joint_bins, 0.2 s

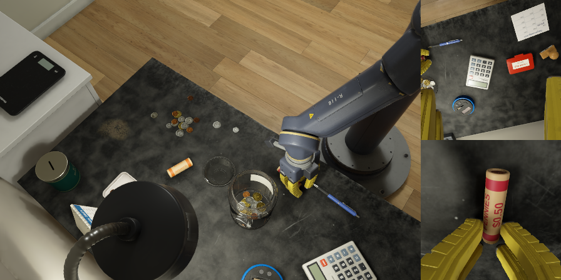R joints 92 -23 145 88 84 51 32, 606 -201 15, 8 18 -98, -90 43 0, 16. L joints 92 16 -79 72 134 -127 80, 687 64 387, 0 0 -100, 38 93 0, 110. Camera 993 -218 930, -40 -26 -88, -44 90 -7

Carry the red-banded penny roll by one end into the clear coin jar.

138 128 130 139 129 135 118 0 128 128 128 128 128 128 128 255
